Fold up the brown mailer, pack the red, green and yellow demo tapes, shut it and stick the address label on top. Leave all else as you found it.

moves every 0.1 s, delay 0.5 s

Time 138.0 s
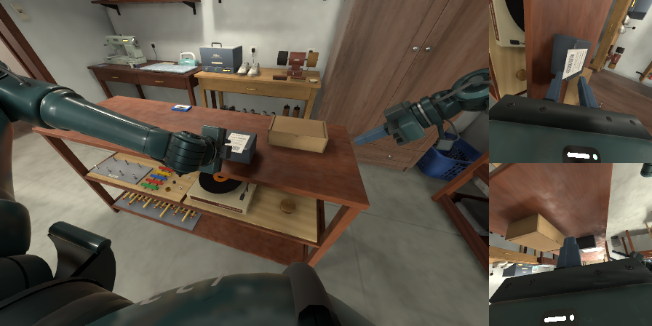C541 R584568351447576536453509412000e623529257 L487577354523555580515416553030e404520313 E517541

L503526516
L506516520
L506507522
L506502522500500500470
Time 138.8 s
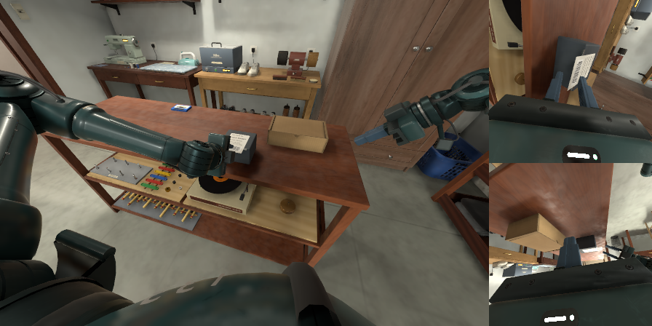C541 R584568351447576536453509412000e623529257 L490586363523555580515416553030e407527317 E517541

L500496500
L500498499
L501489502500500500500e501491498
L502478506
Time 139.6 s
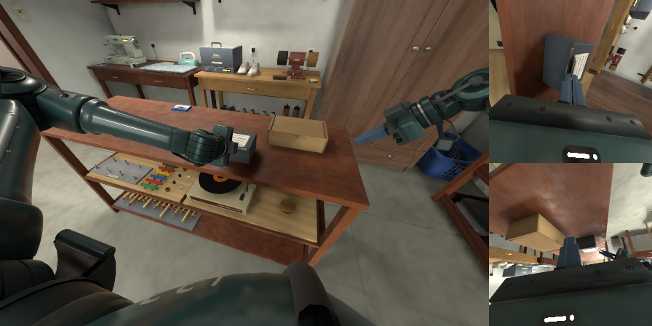C541 R584568351447576536453509412000e623529257 L491582367523555580515416553000e408525317 E517541

L502474506
L501490502
hold
hold
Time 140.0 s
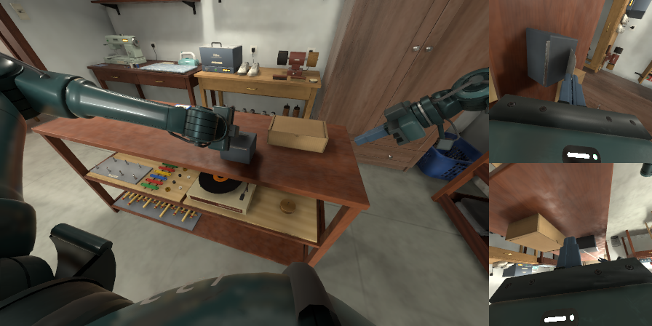C541 R584568351447576536453509412000e623529257 L492568371523555580515416552000e408519315 E517541

hold
hold
hold
L500501501
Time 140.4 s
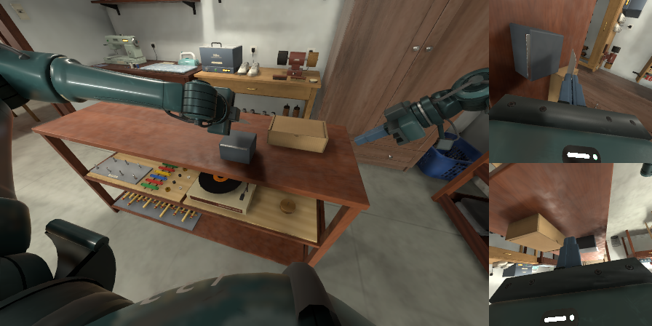C541 R584568351447576536453509412000e623529257 L493561373523555580515416553000e408515314 E517541

hold
hold
hold
B504500500
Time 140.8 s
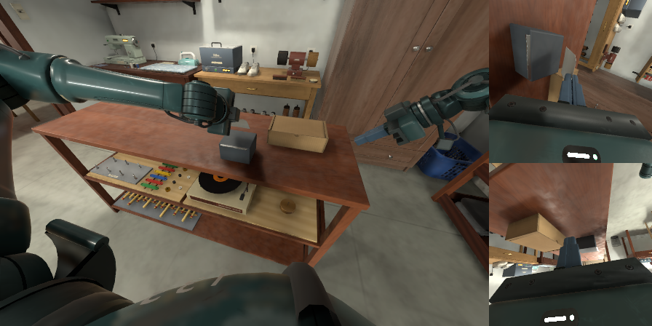C541 R584568351447576536453509412000e623529257 L493561373523555580515416552000e408515314 E517541

B516500500
B531501501
B545501501
B554501501
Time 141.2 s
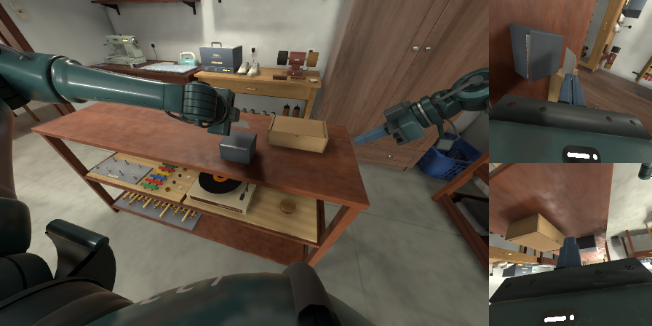C541 R584568351447576536453509412000e623529257 L493562373523555580515416552000e408515314 E517541

B558501501
B556501501
B549500501
B537500501
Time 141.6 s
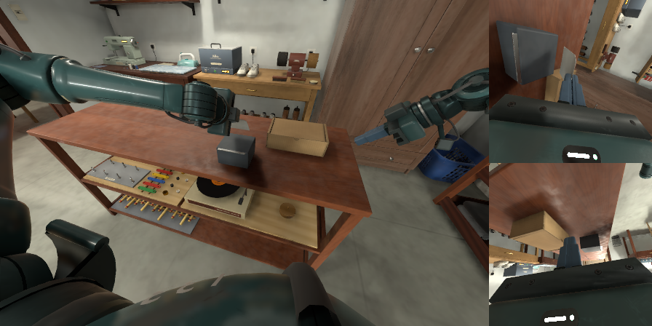C541 R584568351447576536453509412000e623529257 L493562373523555581515416552000e408515314 E517541

B521500500
hold
hold
hold
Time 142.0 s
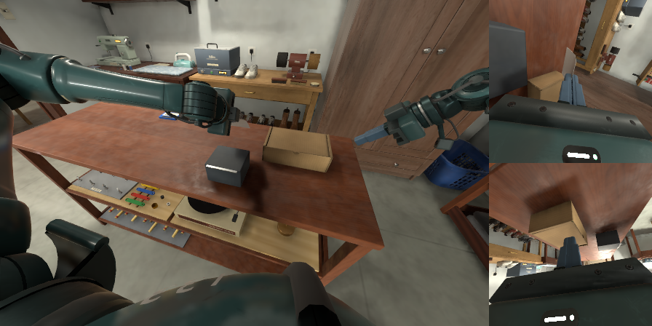C542 R584568351447576536453509412000e623529257 L493562373523555580515416553000e408515313 E517541

hold
hold
hold
L525501497
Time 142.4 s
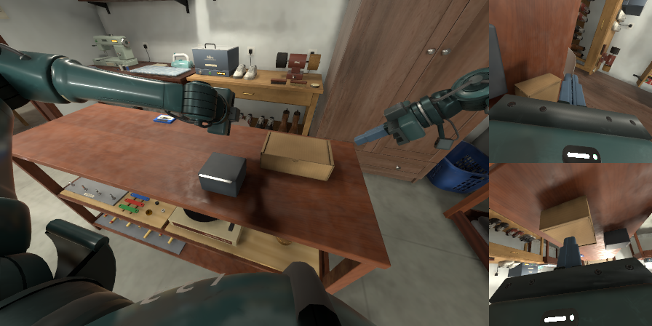C541 R584568351447576536453509412000e623529258 L493562373523555580515416552000e408515314 E517541

L550502494
L564504492e561490523
L562503492e561492517
L561502492500501500500e561495512
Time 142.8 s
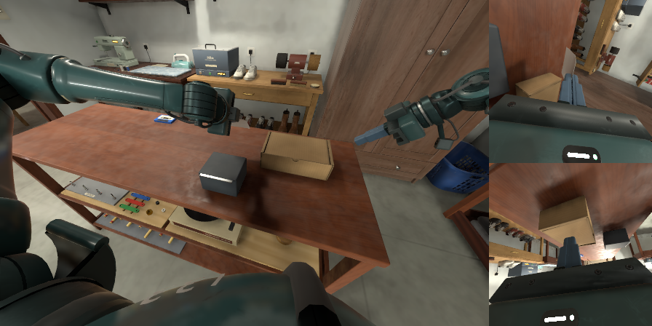C541 R584568351447576536453509412000e623529257 L493562373523555581515416552000e408515314 E517541

R498500503 L561503492e559501509
R488504520502500503500 L556506494e554504505
R476507538504500507500 L549509496e549507502
R470510548505500508500 L539513499e539510500
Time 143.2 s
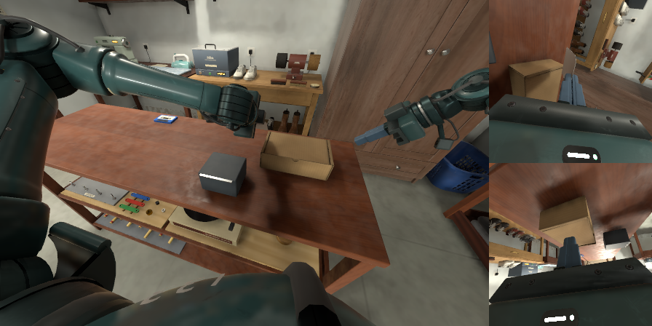C541 R584568351447576536453509412000e623529257 L519563370523555580515416553000e431512322 E517541

R470510548506501507500 L529518500e530513500
R470511540505501506500 L517521497501501499500
R470512530504500504500 L507523493
R471514519502500502500 L500523490
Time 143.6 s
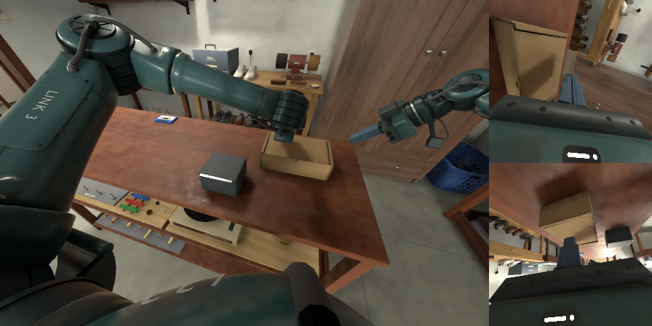C541 R579569359443573538453509412000e619531264 L539565368523555580516417553000e454513325 E517541

R472515512 L498521491
R474516508 L497520491
R475517507 L498518492
R483519505 L498512495
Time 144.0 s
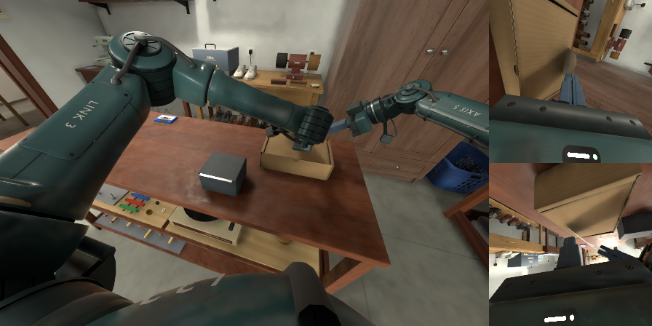C541 R567574376437565543452510413000e607538278 L548574366524554580516416552000e464518325 E517541

R491521502 L499504499500500501513
R497515500 L500500500
L500499498
L497497491
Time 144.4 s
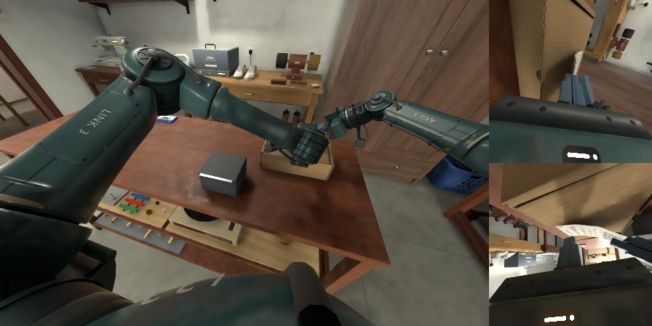C541 R554581381437565543451511413000e600542283 L547583362525554580515416552000e465523326 E517541

L493494481
L484489476
R501508499 L474485476500500500507e479482499
R501501500 L460476480e464476497
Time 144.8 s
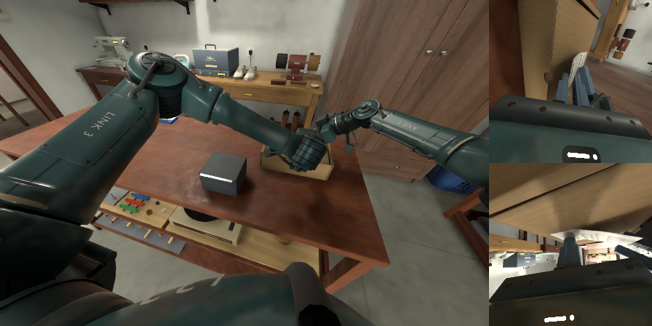C541 R553584381437563544451511414000e599544284 L547583362524554580516416552013e465523326 E517541

R500494497 L450469485499500501540e451473494
R496493486 L442468493497501503540
R493497476 L439470499495502505540
R496509480 L438473505493503508540
